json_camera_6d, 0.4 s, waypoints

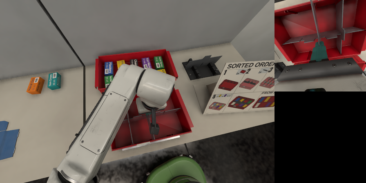R 47 85 464, 0 43 90, -98 19 -9, 2. Base. Head -24 65. Camera 1412, 0 -43 -90
{"arm": {"position": [0.047, 0.085, 0.464], "rotation": [0.207, 0.885, -0.416, -0.978, 0.187, -0.089], "gripper": 0.002}, "base": [0.000, 0.000, 0.000], "head": [-0.421, 1.130]}

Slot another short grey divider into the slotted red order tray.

{"arm": {"position": [0.046, 0.103, 0.503], "rotation": [0.207, 0.886, -0.415, -0.978, 0.186, -0.089], "gripper": 0.000}, "base": [0.000, 0.000, 0.000], "head": [-0.421, 1.129]}
